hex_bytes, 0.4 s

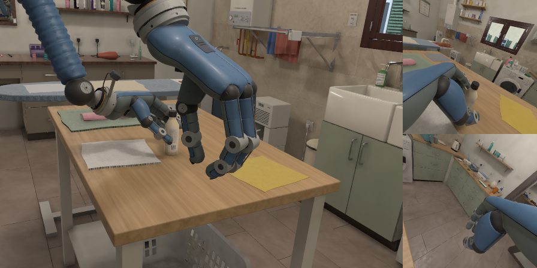R 33 226 573, 0 100 0, 88 0 -47, 29, tips 27 47 198, 37 102 200, 7 102 200, -22 102 194. L -75 367 1117, 78 62 -10, -21 10 -97, 79, tips 26 -22 198, 37 -127 200, 7 -128 199, -22 -128 194. Camera 448, 2 31 95, 100 -7 0

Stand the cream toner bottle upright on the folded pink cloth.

7FF800800800800800CFB8008008008008008008008008008008008008028037FB8008008008388007B880080083580080083480080082E800
